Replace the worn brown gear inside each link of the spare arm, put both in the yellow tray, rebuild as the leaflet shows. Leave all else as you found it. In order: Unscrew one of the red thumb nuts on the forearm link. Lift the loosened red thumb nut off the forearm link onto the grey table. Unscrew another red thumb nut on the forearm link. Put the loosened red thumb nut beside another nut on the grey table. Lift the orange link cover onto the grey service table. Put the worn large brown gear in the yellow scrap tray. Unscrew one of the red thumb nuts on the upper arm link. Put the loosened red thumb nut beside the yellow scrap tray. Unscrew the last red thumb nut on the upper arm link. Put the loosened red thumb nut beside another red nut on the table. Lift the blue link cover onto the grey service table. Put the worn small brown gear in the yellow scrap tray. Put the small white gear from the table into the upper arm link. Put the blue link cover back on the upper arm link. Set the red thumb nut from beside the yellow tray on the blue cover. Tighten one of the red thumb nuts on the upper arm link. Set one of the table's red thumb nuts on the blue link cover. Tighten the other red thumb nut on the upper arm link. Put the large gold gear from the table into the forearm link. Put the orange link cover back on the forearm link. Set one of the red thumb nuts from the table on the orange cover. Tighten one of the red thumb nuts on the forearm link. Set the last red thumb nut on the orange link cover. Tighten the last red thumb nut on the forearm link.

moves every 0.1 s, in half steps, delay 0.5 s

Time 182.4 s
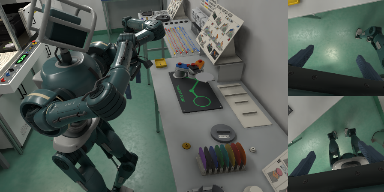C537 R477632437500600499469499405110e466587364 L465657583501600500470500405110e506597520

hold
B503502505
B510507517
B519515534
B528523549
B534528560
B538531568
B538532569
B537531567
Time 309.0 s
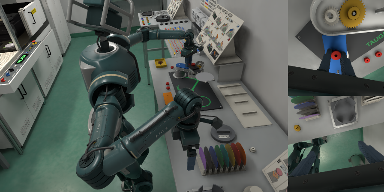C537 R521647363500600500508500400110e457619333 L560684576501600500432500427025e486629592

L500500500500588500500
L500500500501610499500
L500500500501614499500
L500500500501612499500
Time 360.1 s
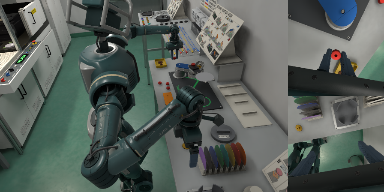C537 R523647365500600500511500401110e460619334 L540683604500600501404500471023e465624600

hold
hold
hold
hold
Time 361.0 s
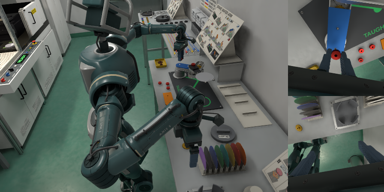C537 R523646365500600500511500401110e460619334 L547675583500600500441500419023e473623598

L497512503500490500500
L496524504500482500500
L494530503500486500500
L496528501500494500500
L499522501
L500516500
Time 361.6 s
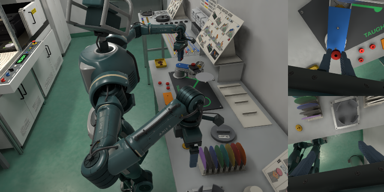C537 R523646365500600500511500401110e460619334 L547676583500600500441500419023e473623598

L500514500
L500514500500508500500
L500508500500544500500
L500504500500586500500
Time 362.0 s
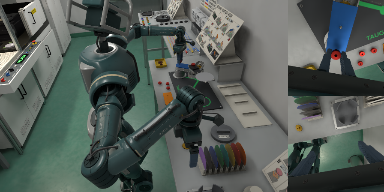C537 R523646365500600500511500401110e460619334 L546681584500600500448500414023e472624598

L500506500500606500500
L500506500501612499500
L500506500501612499500e503494500
L500506500500612500500
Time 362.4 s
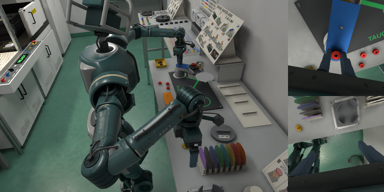C537 R523646365500600500511500401110e460619334 L546684584500600500448500415023e472625598

L500506500500612500500
L500504500500612500500
L500506500499614499500
L500506500500614497500
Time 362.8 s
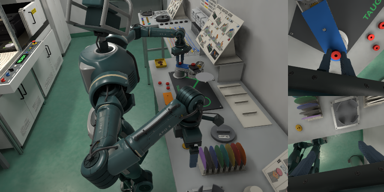C537 R523646365500600500511500401110e460619334 L546684584500600500405500470023e472626598

L500506500501612499500
L500506500500614500500
L500506500500614500500e503492500
L500504500500612500500
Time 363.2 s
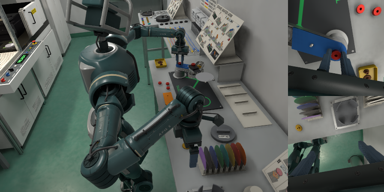C537 R523647365500600500511500401110e460619334 L546684584500600500408500539023e472625598

L500504500500614500500
L500506500500612500500
L501506499500612500500
L501506499500612500500
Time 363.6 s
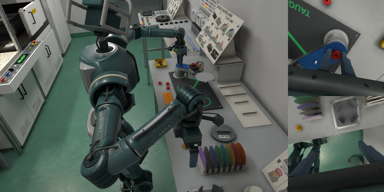C537 R523646365500600500511500401110e460619334 L546684584500600500466500594023e472625598

L501506499500612500500
L501504499500612500500
L501506499499614499500
L501506499499612499500
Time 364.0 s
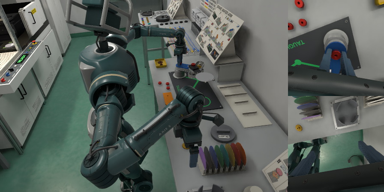C537 R523646365500600500511500401110e460619334 L546684584500600500555500584023e472624598

L501504499499612499500e503494500
L501504499500614500500
L501504499500612497500
L500504500499612499500
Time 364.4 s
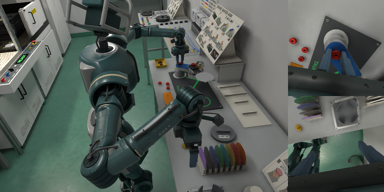C537 R523646365500600500511500401110e460619334 L546684584500600500596500528023e472625598

L500504500500612500500
L500504500500606500500
L500504500500568500500
L500504500500526500500
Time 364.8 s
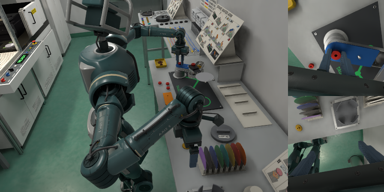C537 R523646365500600500511500401110e460619334 L546684584499600500580501440023e473624598

hold
hold
L500504500500500500510
L500504500500500500508
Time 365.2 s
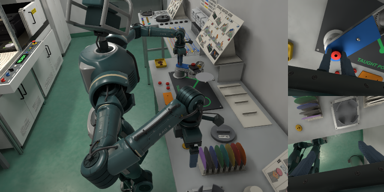C537 R523646365500600500511500401110e460619334 L546684584500600500522500403023e472624598

hold
hold
L500500500500494500500
L500500500500456500500
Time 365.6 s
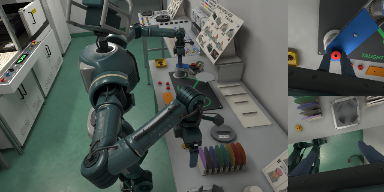C537 R523646365500600500511500401110e460619334 L546684584500600500502500400023e472624598

L500500500500414500500
L500500500500392500500e503494500
L500500500500390500500
L500498500500388500500
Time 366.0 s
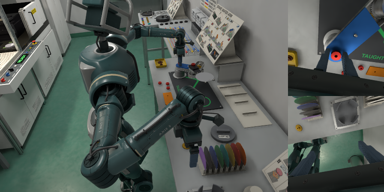C537 R523646365500600500511500401110e460619334 L546685584500600500502500400031e472624598

L500500500500388500500
L500500500500388500500
L500500500500390500500
L500500500500390500500
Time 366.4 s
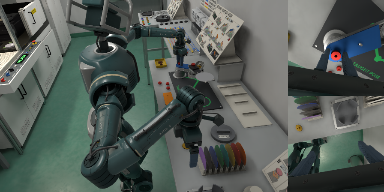C537 R523646365500600500511500401110e460619334 L546685584500600500551500414031e472624598

L500500500499388501500
L500500500499388501500
L500500500500388500500e496494501
L500500500500390500500
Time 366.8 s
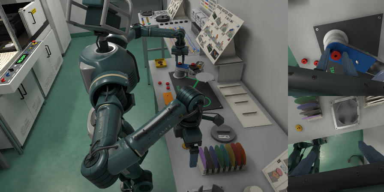C537 R523646365500600500511500401110e460619334 L546685584500600501595500470031e472624598

L500500500500390500500
L500500500500388500500
L500500500500388500500
L500500500500390500500
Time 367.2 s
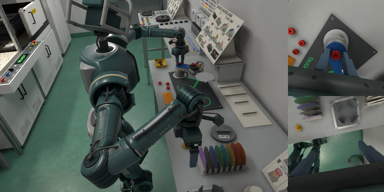C537 R523646365500600500511500401110e460619334 L546685584499600500582501557031e472625598

L500500500500392500500
L500500500499390501500e503496500
L500500500499388501500
L500498500500388500500
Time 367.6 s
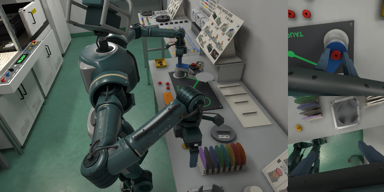C537 R523646365500600500511500401110e460619334 L546685584500600500514500599031e472625598

L500500500501388501500
L500500500499390501500
L500500500499390501500
L500500500500388500500
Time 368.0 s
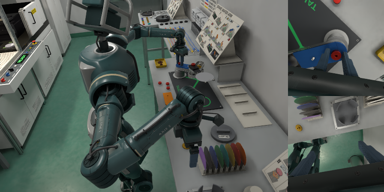C537 R523647365500600500511500401110e460619334 L546685584500600500438500578031e472625598

L500500500501388501500e500496500
L500500500500390500500
L500500500500396500500
L500500500499432501500
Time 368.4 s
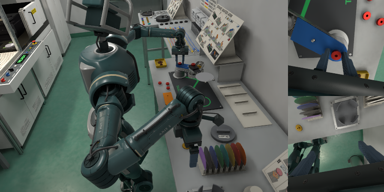C537 R523646365500600500511500401110e460619334 L546685584500600500402500518031e472625598

hold
L500500500500496500500
L499500499500500500479
hold
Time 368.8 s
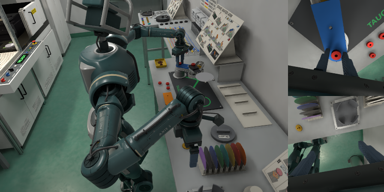C537 R523646365500600500511500401110e460619334 L546685584500600500426500433031e472625598

hold
L500500500
L500500500500508500500
L500500500500546500500
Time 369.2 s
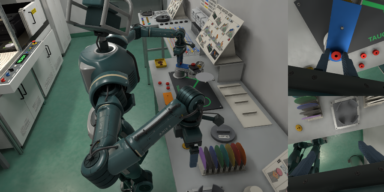C537 R523646365500600500511500401110e460619334 L546685584500600500449500414031e472625598

L500500500500588500500
L500500500501608499500
L500500500501610499500
L500500500501610499500e503494500
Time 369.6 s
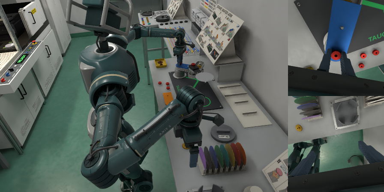C537 R523646365500600500511500401110e460619334 L546685584500600500449500414023e472625598

L500500500501612499500
L500500500499612499500
L500500500499612499500
L500500500499612499500
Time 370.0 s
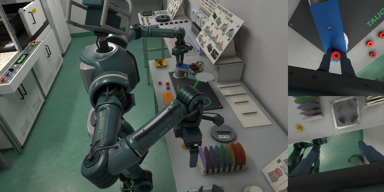C537 R523646365500600500511500401110e460619334 L546685584500600500413500452023e472626598

L500502500500610497500
L500500500500610497500
L500500500499612499500e503494500
L500500500500612500500
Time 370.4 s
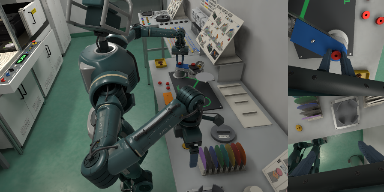C537 R523646365500600500511500401110e460619334 L546685584499600500405499530023e472625598

L500500500500612500500
L500502500500612500500
L500502500500612500500
L501500499500610500500
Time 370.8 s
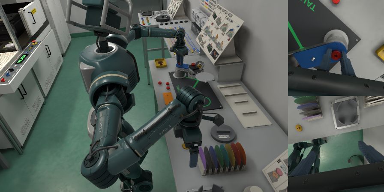C537 R523646365500600500511500401110e460619334 L546685584500600500457500590023e472625598

L501500499499612499500
L501500499499612499500
L500500500500612500500e503494500
L500502500501612499500
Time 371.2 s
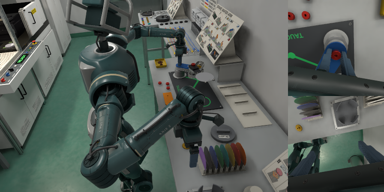C537 R523646365500600500511500401110e460619334 L546685584500600500527500596023e472625598

L500502500500610497500
L501500499499612499500
L501500499500612500500
L500500500500610500500
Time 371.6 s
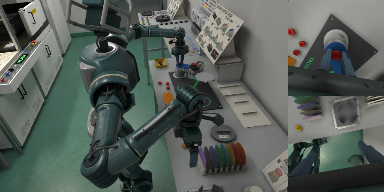C537 R523646365500600500511500401110e460619334 L546685584500600500589500547023e472625598

L500500500500612500500
L500500500500610500500e500496500
L500502500500604500500
L500500500499566499500
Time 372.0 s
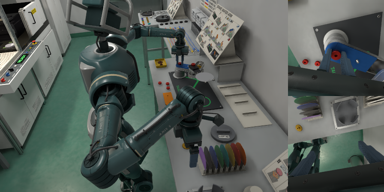C537 R523646365500600500511500401110e460619334 L546685584500600500594500467023e472624598

L500500500500526500500
hold
hold
L500500500500500500510
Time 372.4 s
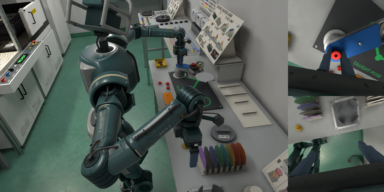C537 R523646365500600500511500401110e460619334 L546685584500600500531500405023e472624598

L500500500500500500508
hold
hold
L500500500500476500500
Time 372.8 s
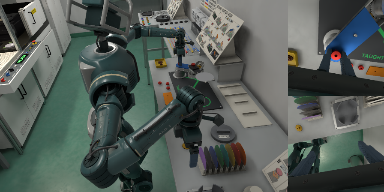C537 R523646365500600500511500401110e460619334 L546685584500600500502500400023e472624598

L500500500500432500500
L500500500500400500500
L500502500500390500500e503496500
L500502500500390500500
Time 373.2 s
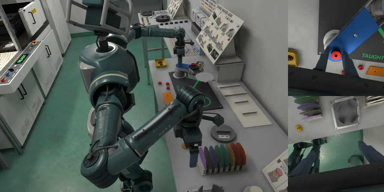C537 R523646365500600500511500401110e460619334 L546685584500600500502500400033e472624598

L500498500500390500500
L500500500500388500500
L500500500500388500500
L500500500500388500500
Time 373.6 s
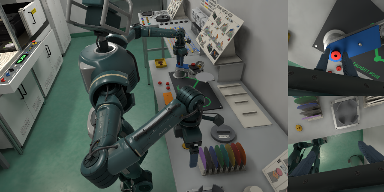C537 R523646365500600500511500401110e460619334 L546685584500600500552500415031e472625598

L500500500500388500500
L500500500499388501500
L500500500500390500500e503494500
L500500500500390500500
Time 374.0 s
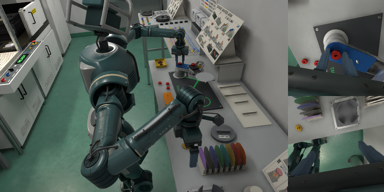C537 R523646365500600500511500401110e460619334 L546685584500600501598500478031e472624598

L500500500500388500500
L500500500500388500500
L500500500500388500500
L500500500500390500500
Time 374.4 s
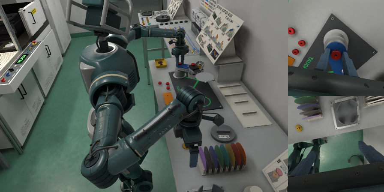C537 R523646365500600500511500401110e460619334 L546685584499600500582500557031e472625598

L500500500500390500500
L500500500500390500500
L500500500500388500500e500498500
L500500500499388501500
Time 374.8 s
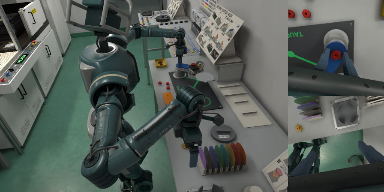C537 R523646365500600500511500401110e460619334 L546685584500600500514500599031e472625598

L500500500499388501500
L500502500500390500500
L500500500500390500500
L500500500500390500500e499492501
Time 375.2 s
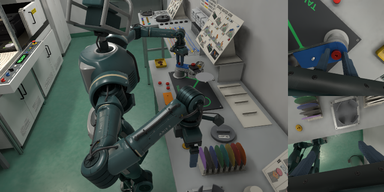C537 R523646365500600500511500401110e460619334 L546685584500600500438500579031e472625598

L500500500499390501500
L500498500499388501500
L500500500499388501500
L500500500501412501500
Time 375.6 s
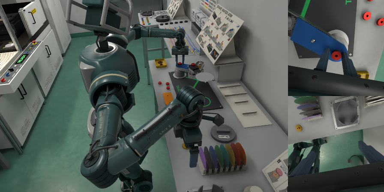C537 R523647365500600500511500401110e460619334 L546685584500600500400500508031e472626598

L500500500501458501500
L500500500500488500500
hold
L500500500500500500479
